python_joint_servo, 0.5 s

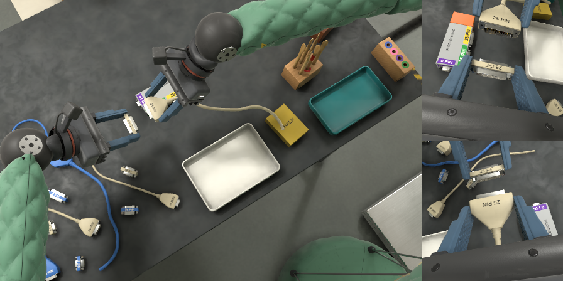R joints 96 20 -89 94 -76 48 -13, 786 227 156, 7 69 -72, 99 -11 0, 54. L joints 99 62 -100 93 150 -67 101, 793 306 134, -9 -84 -53, -99 10 0, 53. Torso joints 484. Camera 477 313 915, 23 -17 -96, -58 -81 0
right.servo_j([1.677, 0.346, -1.559, 1.639, -1.318, 0.845, -0.224])
right.gripper.move(0.054)
left.servo_j([1.728, 1.080, -1.746, 1.628, 2.617, -1.177, 1.769])
left.gripper.move(0.053)
torso.move(0.484)

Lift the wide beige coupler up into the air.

right.servo_j([1.677, 0.346, -1.559, 1.639, -1.319, 0.846, -0.223])
right.gripper.move(0.044)
left.servo_j([1.743, 1.068, -1.728, 1.644, 2.616, -1.172, 1.810])
left.gripper.move(0.043)
